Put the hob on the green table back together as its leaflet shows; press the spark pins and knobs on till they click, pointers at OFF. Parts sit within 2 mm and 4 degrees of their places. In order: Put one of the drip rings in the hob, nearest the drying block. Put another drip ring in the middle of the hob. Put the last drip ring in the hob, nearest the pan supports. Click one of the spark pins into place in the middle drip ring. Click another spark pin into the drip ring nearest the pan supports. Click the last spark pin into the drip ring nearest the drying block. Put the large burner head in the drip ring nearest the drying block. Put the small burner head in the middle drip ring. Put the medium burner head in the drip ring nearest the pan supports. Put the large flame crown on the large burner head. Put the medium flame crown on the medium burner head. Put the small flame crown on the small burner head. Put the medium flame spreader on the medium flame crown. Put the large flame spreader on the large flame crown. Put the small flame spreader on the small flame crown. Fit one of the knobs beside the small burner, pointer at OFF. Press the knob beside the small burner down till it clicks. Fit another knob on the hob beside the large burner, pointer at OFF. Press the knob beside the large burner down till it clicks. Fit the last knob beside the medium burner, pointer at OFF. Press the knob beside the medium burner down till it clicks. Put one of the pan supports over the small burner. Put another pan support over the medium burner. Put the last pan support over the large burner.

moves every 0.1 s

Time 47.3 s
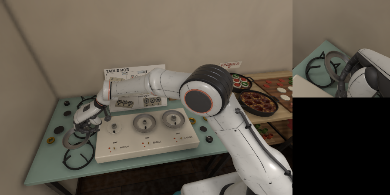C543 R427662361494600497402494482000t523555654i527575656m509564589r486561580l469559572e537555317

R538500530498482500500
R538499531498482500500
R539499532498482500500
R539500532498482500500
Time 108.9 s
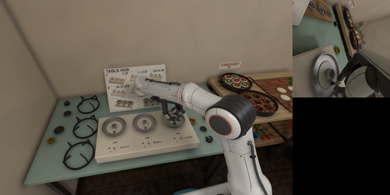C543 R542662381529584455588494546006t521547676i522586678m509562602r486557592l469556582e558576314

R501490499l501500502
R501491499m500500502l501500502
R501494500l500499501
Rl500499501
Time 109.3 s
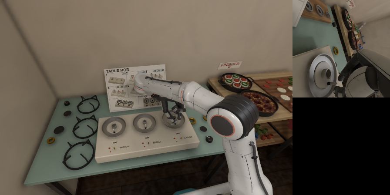C543 R542659381529584455588494546006t521547676i522586678m509562605r486557594l470556584e559576314

hold
hold
Rt500498501i500503501m500500501
Rt500485504i499519504m499501513
Rt500464504i504540504m498520549
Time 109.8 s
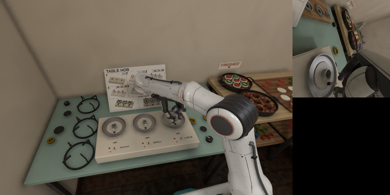C543 R542659381529584455589494546015t521542678i522593680m509562610r486557594l469555584e559576314

Rt500450499i508541500m498551565
Rt501456495i507535496m499579550
Ri507523495m502557519
Rm502535502
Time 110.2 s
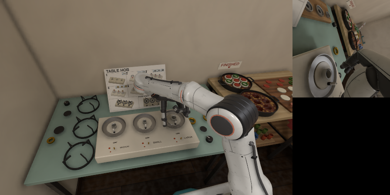C543 R542659381529584455589494546130t522487676i530640679m507636678r486557594l469555584e559576314

Rt500497499
hold
R501498499t500507501i501498500m501497500
R501492499t500513501i501493500m501490500
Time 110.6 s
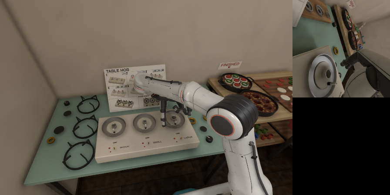C543 R542659381529584455589494546136t522487676i533645678m509648678r486557594l469555584e559576314

R502485500t500516501i501490500m500487500
R505480508501497501500t499513500i500493499m500488500
R509480518502495502500t499513500i500491499m500488500
R514486531504493503500t500514500i500490499m500488500
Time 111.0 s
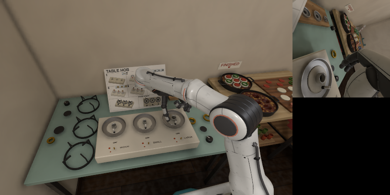C543 R544652386530585457587494549104t521506676i534632678m509631678r486557594l469555584e561575313

R518493542506491504500t500514500i500489500m500488500
R521497548507488505500t500510500i500488500m500488500
R521499548508487506500t500503500i500488500m500489500
R522500549509486507500t500502500i500495500m500495500
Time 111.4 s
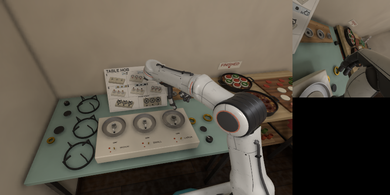C543 R552650406530590469578496562075t521520676i534616678m509615678r486557594l469555584e564574315

R522501549509486508500t500498500m500500501
R522502549508486508500t500504500i500498500m500498500r500500499l501500499
R522503548508485509500t500501500i500498500m500498500r500500501l501500500
R522505549509485509500t500504500i500497500m500497499r500500499
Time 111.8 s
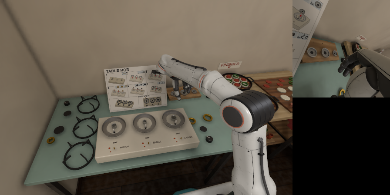C543 R561652428524596483563498577070t521521677i534613678m509613678r486557594l470555584e570574317

R522506549508486509500t500499500i500499500m500499500r500500501
R522509549507486510500t500499500
R522511548507486510500m500501500
R521516545507487509500
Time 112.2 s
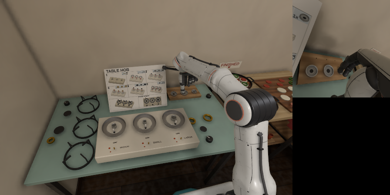C543 R569657451513599494546500589070t521521677i534612678m509612678r486557594l470555584e576577324

R519520542506489508500
R515525533505491507500
R511527522504493506500
R506524511503495505500r500500499
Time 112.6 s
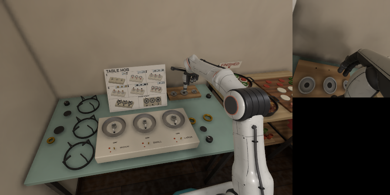C543 R575667466503600499533500594070t521521677i534612678m509613678r486557594l470555584e581582332

R503519504502497503500
R501511500502498502500
R500504499
hold
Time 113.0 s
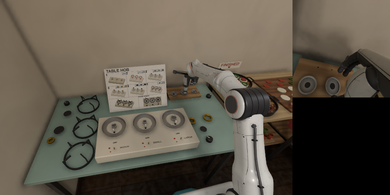C543 R576672467500600501529499596070t521521677i534612678m509613678r486557594l470555584e582583333

hold
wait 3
R499499499
hold
hold
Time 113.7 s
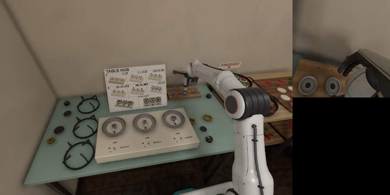C543 R575672467500600501530499596070t521521677i534612678m509613678r486557594l470555584e582583333

hold
R500505500
R500510500
R500515500
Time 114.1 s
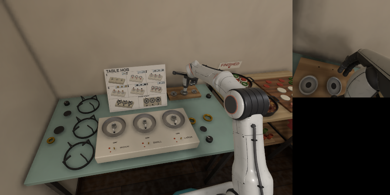C543 R575675467500600501530499596070t521521677i534612678m509613678r486557594l470555584e582583334

R500516500
R500515499
R500510499
R500504499
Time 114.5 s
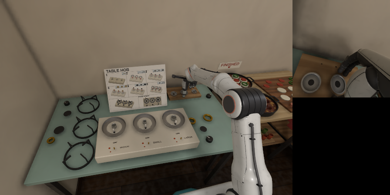C543 R575681467500600501530499596070t521521676i534612678m509613678r486557594l470555584e582585335

hold
hold
Rt500505500i500495500m500495500
hold
Ri500495500m500495500
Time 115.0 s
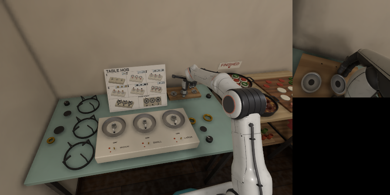C543 R575681467500600501529499596065t521522677i534608678m509609678r486557594l470555584e582585336

Rt501505500i500495500m500495500
Ri500495500m500495500
Rt501505500i500495500m500495500
Rt500505500i500495500m500495500
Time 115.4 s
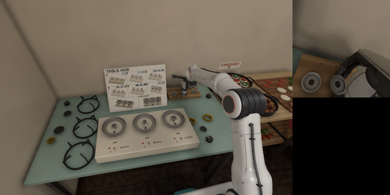C543 R575681467500600501529499596058t521524677i534603678m509603678r486557594l470555584e582585336

Rt500505500i500501500m500501500
Rt500506500i500501500m500501500
Rt500506500
Rt500506500
Rt500502500i500499500
Rt501506499i499496499m500497499r500500499l500500499
Rt501511498i499494499m500495499r500500496l500500497
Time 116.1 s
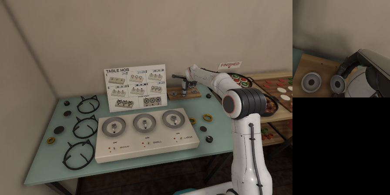C543 R575681467500600501529499596054t521527677i534603678m509603678r486557593l470555584e582585336

Rt501515498i499493499m500494499r500500496l501500496
Rt501514498r500500496l501501496
Rt501514498m500494499r500500496l501501496
Ri500493499r500500496l501501497
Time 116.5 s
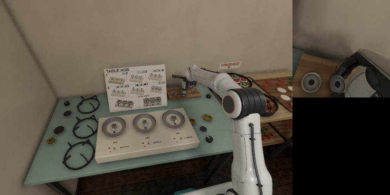C543 R575681467500600501529499596052t521529677i533602678m509602678r486557588l470556579e582585336

Rr500501496l500501497
Rr500501496l500501497
hold
Rr499501497l500501497
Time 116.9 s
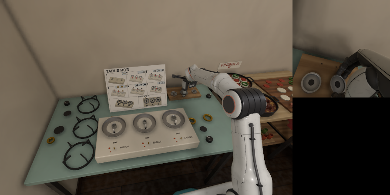C543 R575681467500600501530499596052t521528677i534602678m509601678r486558583l470558575e582585336

hold
Rr499502498l500501498
hold
R500498499
R500490499i499494499r500502498
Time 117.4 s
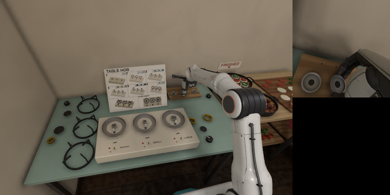C543 R575681467500600501530499596052t521529677i534602678m509601678r486559581l469559573e582585335

R500479499501501500500
R500469497501503500500
R497463491500506500500
R493460481500510499500
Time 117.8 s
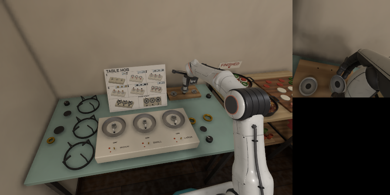C543 R574670466500600502534498594052t521529677i534602678m509602678r486561579l469559572e581582332

R488462470500512499500
R484470459499514500500
R482480453499515500500
R481487451499515499500
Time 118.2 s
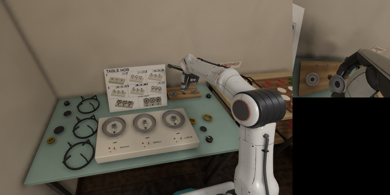C543 R568657450500600503553498585052t521529677i534602678m509602678r486561579l469559572e578573318

R480491450499516499500
R480493448498516500500
R480495448498516500500
R480497449498516500500
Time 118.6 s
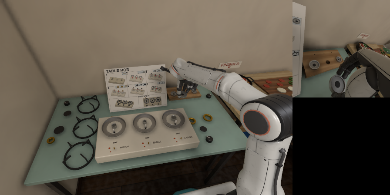C543 R559653428501600503571497570052t521529677i534602678m509602678r486561579l469559572e577568305

R480498448498516500500
R480499448498516500500
R480499449497515500500
R481500451497514500500
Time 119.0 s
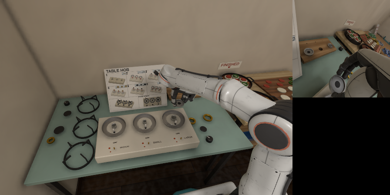C543 R551653406502600503586497551052t521529677i534602678m509602678r486561579l469559572e576566297

R483500455498512500500
R485500461498509500500
R489500470497507500500
R492500478498505500500
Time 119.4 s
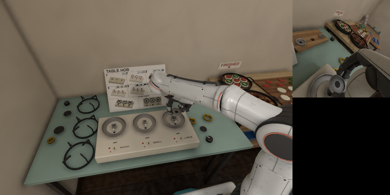C543 R544653390502600502592497538052t521529677i534602678m509602678r486561579l469559572e576565292

R495501486498503500500
R498500493
hold
hold
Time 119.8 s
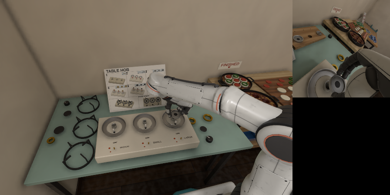C543 R542653386503600501593497535052t521529677i534602678m509602678r486561579l469559572e576565292

hold
hold
hold
R502500499
hold
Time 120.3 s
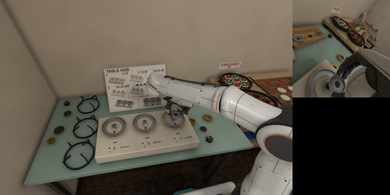C543 R543653386502600500593498536052t521529677i534602678m509602678r486561579l469559572e576565292

hold
R501499500
hold
R501500500
R500503504
R498506507499500501500
R498508508
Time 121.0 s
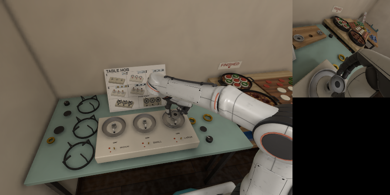C543 R542655388502600500593498535052t521529677i534602678m509602678r486561579l469559572e575565294

R499509506
R499508503
R500507500
R501506499
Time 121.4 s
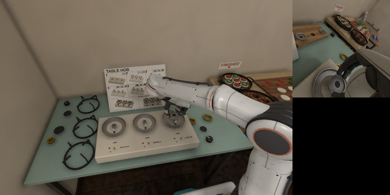C543 R541659390502600499593499535052t521529677i534602678m509602678r486561579l469559572e573566296

R501506499
R501506499
R501506499
hold
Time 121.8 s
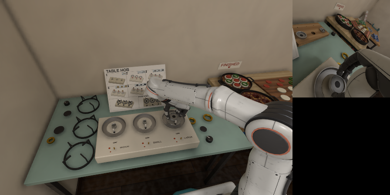C543 R542662390502600499593499536052t521529677i534602678m509602678r486561579l469559572e573566296

R501500500
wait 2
Rt500510498i499495499m500495498
R500499499t500503500i500498500m500498500
Rt500499500i500501500m500501500
Rt500499500i500501500m500501500
Rt500498500i500502500m500502500
Rt500498500i500502500m500502500
Rt500495500i500506500m500507500r500499502l500499502
